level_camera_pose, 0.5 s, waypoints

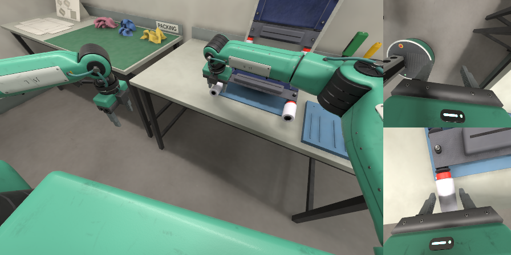R 121 414 580, 17 94 29, 87 0 -50, 60. L -257 399 381, 0 100 0, 27 0 96, 72. Base. Head 15 51. Camera 1292, 0 78 63, 100 0 0
R530603395517594529587500450060 L436600345500600500527500596072 B500500500 E500500

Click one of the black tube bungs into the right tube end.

R543590384510597522580505440042 L436600345500600501527500596072
